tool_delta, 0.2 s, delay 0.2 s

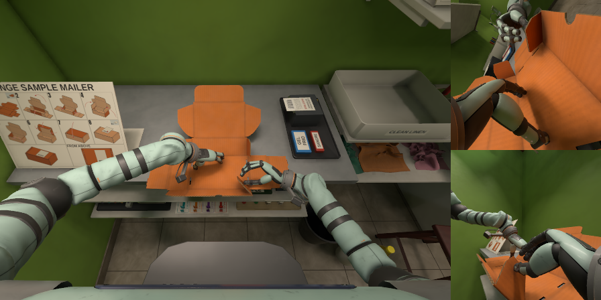R 63 576 296, -90 41 -15, -38 -59 72, 15, tips 12 24 105, 17 52 105, 4 52 105. L -61 632 378, -5 98 20, -95 2 -30, 81, tips 14 8 102, 18 -85 105, 4 -90 105. Base. Head 0 54. Camera 1525, 0 82 57, 100 0 0

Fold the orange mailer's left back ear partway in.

R493504456483481512527t501485499i500516500m500516500 L495512467504511489470t499483503i500513501m500514500 B500500500
